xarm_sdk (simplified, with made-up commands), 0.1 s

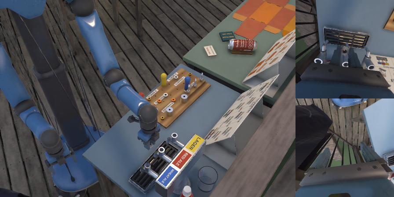R 478 -165 150, 0 0 -100, 0 100 0, 94. L 640 200 216, -1 0 -100, -27 96 0, 26. Base. Camera 1244 -154 1341, -56 33 -76, 54 84 -4
right.set_servo_cartesian([477.8, -164.9, 149.7, -180.0, 0.0, 180.0])
right.set_gripper_position(850)
left.set_servo_cartesian([639.8, 199.9, 216.5, 179.9, -0.3, -164.1])
left.set_gripper_position(231)
base.move(0.0, 0.0, 0.0)

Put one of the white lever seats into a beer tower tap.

right.set_servo_cartesian([477.7, -164.9, 149.7, -180.0, 0.0, 180.0])
left.set_servo_cartesian([677.6, 168.7, 237.3, 180.1, -0.1, -164.1])
left.set_gripper_position(210)
